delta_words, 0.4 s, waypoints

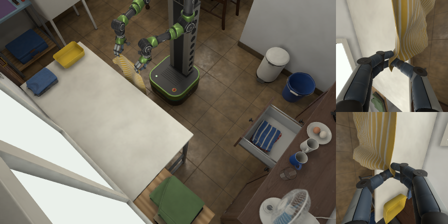R -429 1400 1139, -30 77 -57, -36 -64 -67, 0, tips 0 -3 141, 12 5 144, -12 6 145. L -267 1400 987, -55 76 -34, 65 65 41, 0, tips 0 2 140, 12 -5 144, -12 -6 145. Base. Camera 1827, -3 91 42, 100 3 0

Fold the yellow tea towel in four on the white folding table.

R right 1 up 1 away 1t500516491i500486493m500485493 L right 1 up 1 away 1t500485492i500513493m500516492 B511500500
